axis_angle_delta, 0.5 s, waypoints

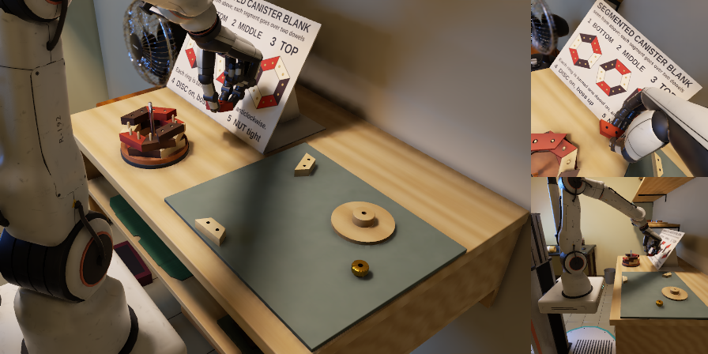R 520 310 111, -6 2 -100, 96 27 -5, 21, tips 22 46 176, 34 88 178, 9 89 177, -14 60 80, -31 60 72. Base. Camera -53 -600 661, 50 65 -57, 80 -60 2

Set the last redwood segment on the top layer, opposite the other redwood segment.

position: -4.1 0.9 2.2; rotation: 0.03 -0.03 -1.00 33.1; gripper: 0.8; thumb: 0.1 1.3 -0.3; index: -0.1 -0.7 -0.2; middle: 0.0 -0.6 -0.2; ring: 0.0 0.0 0.0; little: 0.1 0.0 0.0
base: 0.0 0.0 0.0
